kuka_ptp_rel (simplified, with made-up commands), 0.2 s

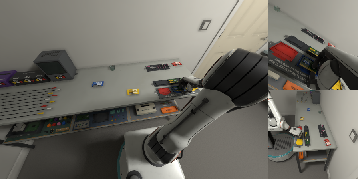R joints 59 13 118 42 53 -110, 438 -346 10, 5 10 -99, 100 -1 5, 6, tips 24 46 154, 26 86 154, 9 62 105, -14 57 94, -30 55 85. Torso joints 376. Base. Camera 15 143 637, 62 -10 -78, -16 -99 0

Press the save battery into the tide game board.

PTP_REL {A1 -0.06, A2 -1.35, A3 -0.59, A4 -1.90, A5 1.29, A6 1.85}
GRIP(7.1)
SET_index({index_x -0.2, index_y 1.0, index_z 2.2})
